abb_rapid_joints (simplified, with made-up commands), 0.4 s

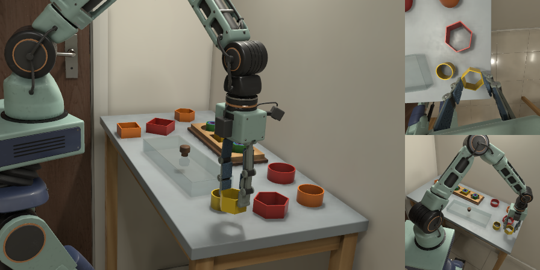R joints 29 43 -44 104 39 49 -83, 263 -431 79, 1 -1 -100, -15 -99 0, 52. Torso joints 345. Base. Camera -462 -1088 522, 65 69 -31, 74 -67 6
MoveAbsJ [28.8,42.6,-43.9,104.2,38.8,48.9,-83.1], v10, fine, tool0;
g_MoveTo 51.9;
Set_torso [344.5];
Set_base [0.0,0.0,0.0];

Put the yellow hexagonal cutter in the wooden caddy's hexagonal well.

MoveAbsJ [17.1,39.0,-44.1,106.4,35.4,48.9,-74.5], v300, fine, tool0;
g_MoveTo 49.0;
Set_base [-0.2,-0.2,0.0];
